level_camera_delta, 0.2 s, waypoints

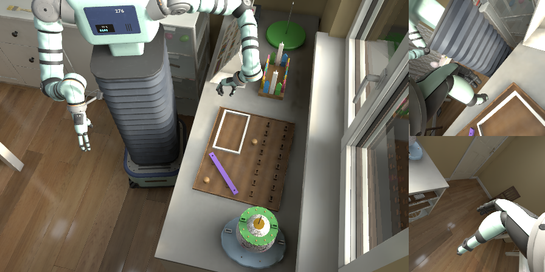R -456 1067 652, 0 100 0, 3 0 -100, 81, tips 13 -10 103, 18 89 104, 3 90 105. L 66 1220 968, -4 100 -9, 96 2 -28, 26, tips 13 -20 104, 18 -58 106, 3 -59 105. Base. Camera 1405, -2 85 52, 100 3 0

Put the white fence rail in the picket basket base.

R500500500t500500500 L484537464505501497499t500500500m500500500 B500500500
